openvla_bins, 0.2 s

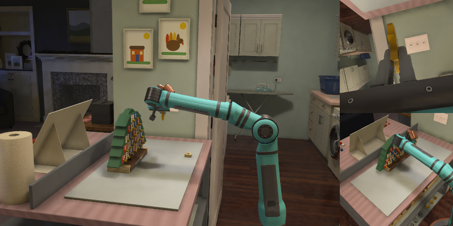R -39 -9 1830, 18 32 93, -98 -5 20, 10. Base. Camera 638, 2 -98 -19

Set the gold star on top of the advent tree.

93 110 116 125 128 129 13 128 128 128
